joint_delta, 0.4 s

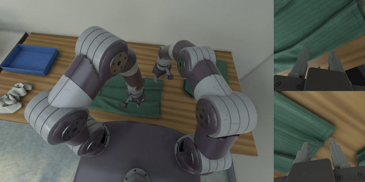R joints -16 26 57 54 0 43 -24, 484 -66 90, 0 0 -100, 65 -76 0, 45. L joints -30 3 53 107 -1 16 -8, 299 56 104, 1 0 -100, -63 -77 -1, 45. Torso joints 737. Base. Head 8 62. Camera 6 9 793, 46 7 -88, 14 -99 0

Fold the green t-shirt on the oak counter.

R504552475466501509632500 L403558492446518503721500 B500500500
